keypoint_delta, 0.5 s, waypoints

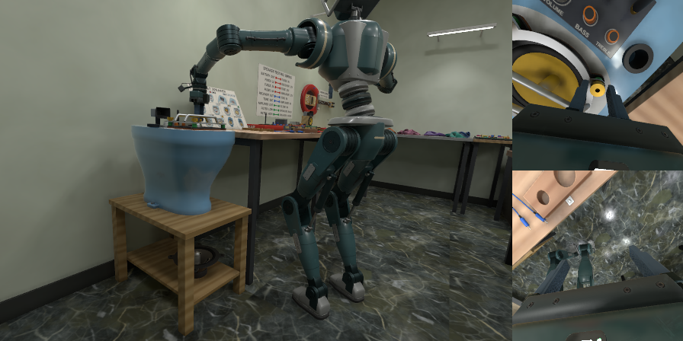R 485 -177 1612, 0 100 -1, 86 0 51, 110. L -269 -7 1237, 0 100 0, 22 0 98, 33. Base. Camera 846, 1 18 98, 100 -5 0

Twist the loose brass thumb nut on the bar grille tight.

R500500500500500500500500500 L501500500508500454492500545 B500500500
